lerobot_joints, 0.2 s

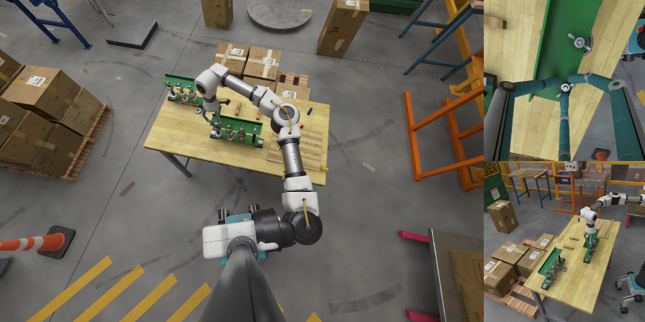R joints 98 8 -95 56 -83 91 83, 627 60 187, 0 0 -100, -82 57 -1, 22, tips 0 -17 200, 18 3 199, -15 9 200. Torso joints 403. Base. Camera 47 -13 1042, 36 -4 -93, -13 -99 0
{"j1.pos": 97.5, "j2.pos": 7.8, "j3.pos": -94.7, "j4.pos": 56.1, "j5.pos": -83.1, "j6.pos": 90.5, "j7.pos": 82.7, "grip.pos": 13, "thumb_x.pos": 0.0, "thumb_y.pos": -17.2, "thumb_z.pos": 200.0, "index_x.pos": 17.6, "index_y.pos": 3.0, "index_z.pos": 199.4, "middle_x.pos": -14.6, "middle_y.pos": 8.7, "middle_z.pos": 199.6, "t1.pos": 402.6, "forward.pos": 0.0, "left.pos": 0.0, "turn_left.pos": 0.0}

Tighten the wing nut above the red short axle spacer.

{"j1.pos": 97.6, "j2.pos": 7.7, "j3.pos": -94.9, "j4.pos": 56.2, "j5.pos": -82.5, "j6.pos": 90.0, "j7.pos": 98.4, "grip.pos": 13, "thumb_x.pos": 0.0, "thumb_y.pos": -17.0, "thumb_z.pos": 200.0, "index_x.pos": 13.9, "index_y.pos": 10.3, "index_z.pos": 199.7, "middle_x.pos": -15.3, "middle_y.pos": 8.7, "middle_z.pos": 199.9, "t1.pos": 402.6, "forward.pos": -0.1, "left.pos": 0.0, "turn_left.pos": 0.0}
